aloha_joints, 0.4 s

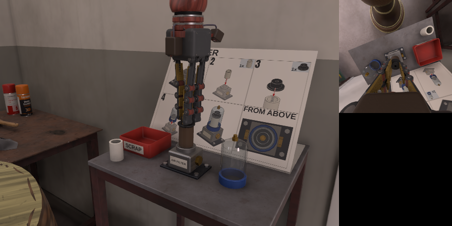R joints -14 3 33 102 0 41 -168, 505 121 137, 0 0 -100, -3 100 0, 24. Torso joints 249. Camera 154 -320 305, 54 79 -29, 82 -57 0
[-0.245, 0.057, 0.581, 1.778, 0.003, 0.721, -2.926, 0.18, 0.249]

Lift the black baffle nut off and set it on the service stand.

[-0.246, 0.057, 0.580, 1.778, 0.001, 0.724, -2.279, 0.29, 0.249]
